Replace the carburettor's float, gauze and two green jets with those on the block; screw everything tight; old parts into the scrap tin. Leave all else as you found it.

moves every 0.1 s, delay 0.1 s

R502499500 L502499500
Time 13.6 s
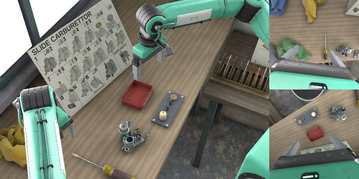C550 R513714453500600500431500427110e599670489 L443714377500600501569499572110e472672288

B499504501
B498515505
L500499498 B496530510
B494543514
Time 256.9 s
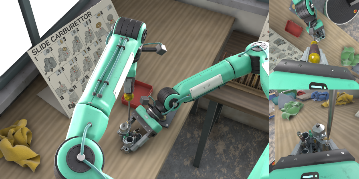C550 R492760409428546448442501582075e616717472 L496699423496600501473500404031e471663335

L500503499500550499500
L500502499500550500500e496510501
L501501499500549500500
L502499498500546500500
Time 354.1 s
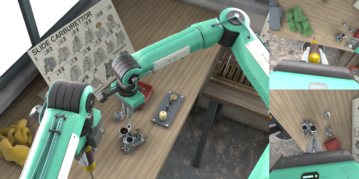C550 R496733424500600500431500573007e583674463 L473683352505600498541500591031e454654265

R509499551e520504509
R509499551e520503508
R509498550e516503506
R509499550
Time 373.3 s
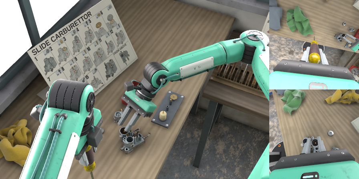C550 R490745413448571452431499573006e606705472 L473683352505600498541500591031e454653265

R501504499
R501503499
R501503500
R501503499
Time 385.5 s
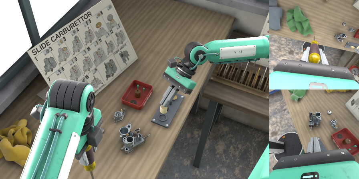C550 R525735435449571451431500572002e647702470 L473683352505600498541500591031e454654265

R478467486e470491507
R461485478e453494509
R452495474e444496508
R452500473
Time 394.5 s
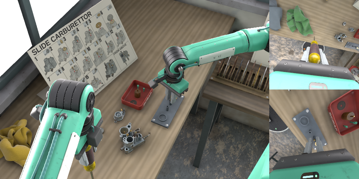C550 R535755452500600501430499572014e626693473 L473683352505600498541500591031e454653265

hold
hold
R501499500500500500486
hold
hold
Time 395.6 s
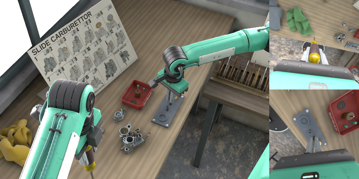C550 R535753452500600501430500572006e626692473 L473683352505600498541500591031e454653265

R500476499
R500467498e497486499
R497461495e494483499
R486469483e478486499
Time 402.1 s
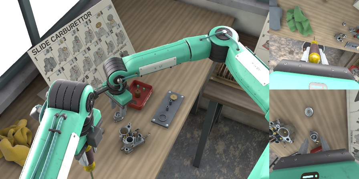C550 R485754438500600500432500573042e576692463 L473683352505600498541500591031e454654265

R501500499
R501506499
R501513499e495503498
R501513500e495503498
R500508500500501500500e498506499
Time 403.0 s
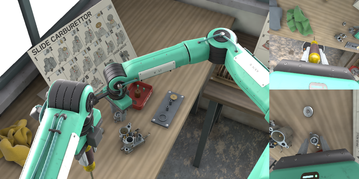C550 R485761438500600500432500573042e575694463 L473682352505600498541500591031e454653265

hold
hold
R501499499500500500493
hold
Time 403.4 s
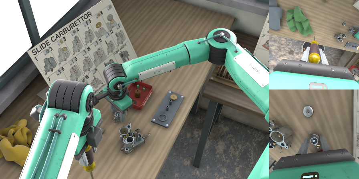C550 R485761438500600500432500573038e575695463 L473683352505600498541500591031e454654265

R501499500500500500493
R501499500500500500493
R501499500500500500493
R501499499500500500493
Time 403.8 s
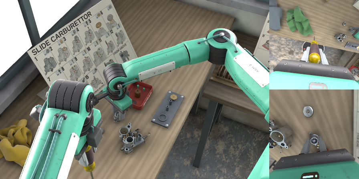C550 R485761438500600500432500573026e575695463 L473683352505600498541500591031e454654265

hold
hold
R501499500500500500493
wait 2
R501496500
R501491500
R501484499
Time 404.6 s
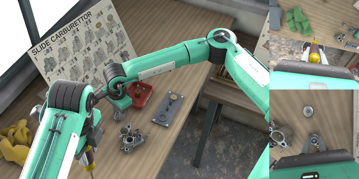C550 R485759438500600500432500573026e575694463 L473683352505600498541500591031e454654265

R501478499
R501468500
R501460499
R502455495
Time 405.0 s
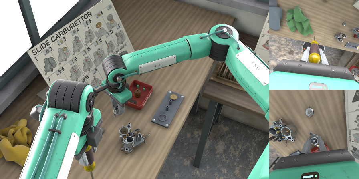C550 R485747438500600500432500573026e575688463 L473683352505600498541500591031e454654265

R504457488
R508471473
R512488459500499500500
R513498454
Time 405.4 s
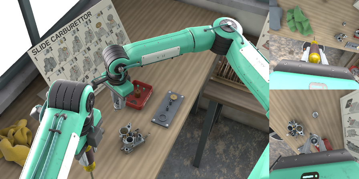C550 R488735427500600500432500573026e575682462 L473683352505600498541500591031e454654265

R512501458e492496495
R508509472
R504515486
R502512496
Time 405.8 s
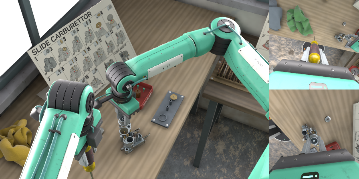C550 R491738415500600500431500573026e573682460 L473683352505600498541500591031e454654265

hold
hold
hold
hold
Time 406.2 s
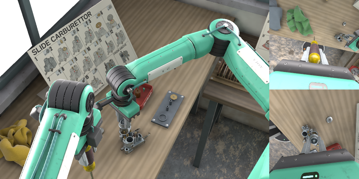C550 R491739414500600500431500573026e573683460 L473683352505600498541500591031e454654265

R501502499500499501500
R502506499
R502508500500499500500
R501508500
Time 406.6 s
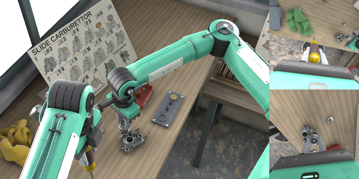C550 R492742414500600500431500572026e573684461 L473683352505600498541500591031e454654265

R501507499
R501506499
R501504500
hold
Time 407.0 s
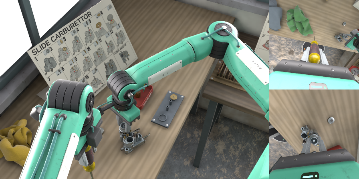C550 R491745414500600500430500572026e573686461 L473683352505600498541500591031e454654265

R501500500
hold
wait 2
R501500500
R501501500
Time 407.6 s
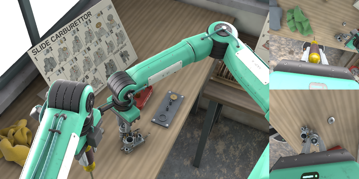C550 R491745414500600500430500572026e573686461 L473683352505600498541500591031e454654265

R501502500
R501502500
R501501500
R501501500
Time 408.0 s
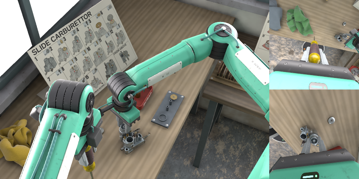C550 R491747415500600500430500572026e573687461 L473683352505600498541500591031e454654265

R501501499
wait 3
R501499500
R501500500
hold
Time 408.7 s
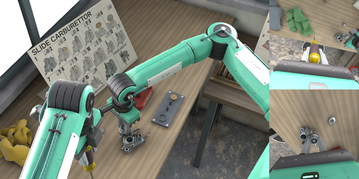C550 R491747414500600500430500572026e572687461 L473683352505600498541500591031e454654265

R501500500
R501500500
hold
R501501500
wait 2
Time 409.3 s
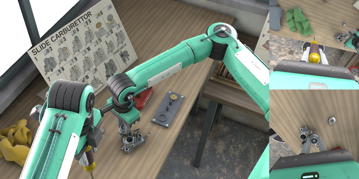C550 R491748414500600500430500572026e572687461 L473683352505600498541500591031e454654265

R501501499
hold
R501502499
hold
R501499500
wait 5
R501499499500500500510
R501499499500500500508
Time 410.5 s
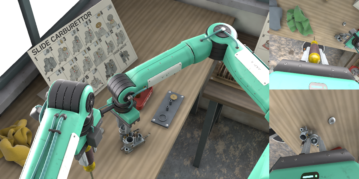C550 R491748414500600500430500572034e572687461 L473683352505600498541500591031e454654265

hold
hold
hold
hold
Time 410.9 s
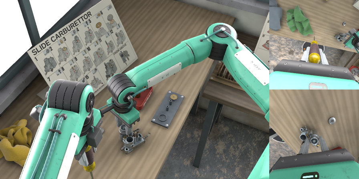C550 R491748414500600500430500572034e572687461 L473683352505600498541500591031e454654265

hold
hold
R501490500
R501483500
R501486499
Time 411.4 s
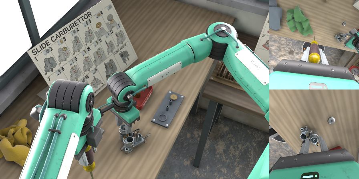C550 R491744414500600500430500572034e572686461 L473683352505600498541500591031e454654265

hold
R501499500
hold
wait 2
R502488500498501503540 L503500513
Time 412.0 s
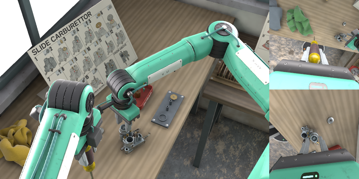C550 R491743414500600500430500572034e572685461 L473683352505600498541500591031e454654265

R503479500496501506540 L505501527
R506480501493502509540 L507502540500501500500
R507487500490502512532 L508503546
R508491500488502515500 L508504549500501501500e506495548
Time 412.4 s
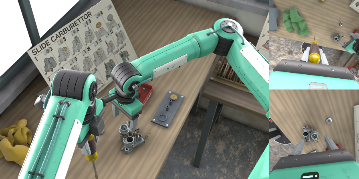C550 R493736414490599493432499574089e582686465 L475684365505600498542500591031e454652280

R508492500487502515500 L508504549e509495548
R508491499487503515500 L508503550501501500500e510498548
R507491499488503515500 L507503549501501500500e512500548
R507492499488502515500 L507504546e513501546
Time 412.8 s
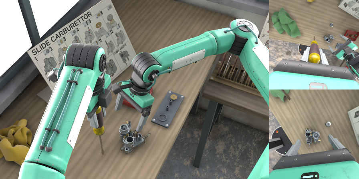C550 R495733414467591476436497576100e598693471 L478685386505600498543500590031e459650301

R507492499488502515500 L507503542e514503542
R507493500488502515500 L505502534e513503535
R507495500488502514500 L504501524501501500500
R506499499488503514500 L502500512
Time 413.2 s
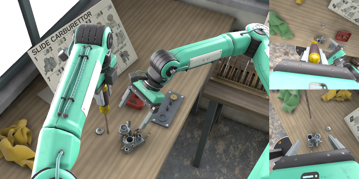C550 R498730415448576462439497579100e614701473 L480687404505600497543500590031e465651315

R505504498488503515500
R504516498489502514500
R502526499490502513500
R501529499492501509500
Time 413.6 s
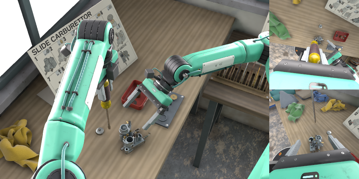C550 R500735415432556453442499582100e626711472 L481687406505600498544499590031e465651316

R500526499495501506500 L500499499
R500515498
R500504498499500501500
L500498498
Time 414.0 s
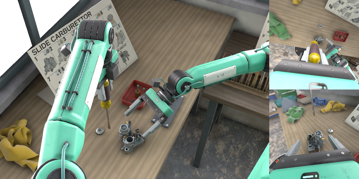C550 R500744415427547450443500582100e629717471 L481687406505600498544500590031e465651316

hold
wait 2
R500499498
L500499497
R500499498
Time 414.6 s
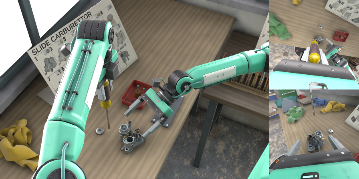C550 R500743415427547450443500582100e629717471 L481687406505600498544500590031e465651316

hold
R500499498
hold
R497505496e493501500
R491517492e487505500
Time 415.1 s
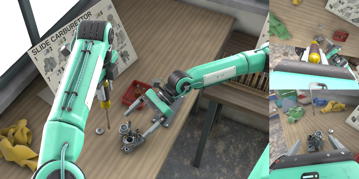C550 R500744415427547450443500582100e628717471 L481687406505600498544500590031e465651316

R488524490
R488525490500501500500
R490521491
R492516493
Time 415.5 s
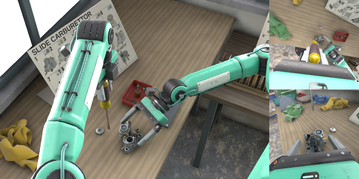C550 R495754411427547450444500583100e622721471 L480687406505600498544500590031e465651316

R493512494
R494510495
R496506496
R498502497
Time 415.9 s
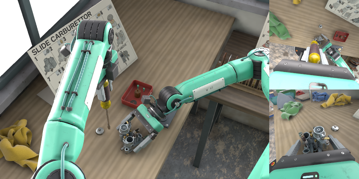C550 R492759409427547450444500583100e619724470 L480687406505600498544500590031e465651316

hold
hold
hold
R501499499501500500460
R501499499501500500460
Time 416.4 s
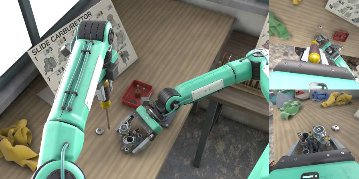C550 R492760409427547450444500583100e618724470 L480687406505600498544500590031e465651316

R500499499500500500460
R500499498500500500460
R500499498500500501490
R500499498500500501490
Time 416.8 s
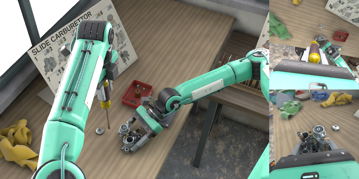C550 R492760409427547450444500583075e619724470 L481687406505600498544500590031e465651316

R500499499501500500490
hold
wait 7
R500500500
hold
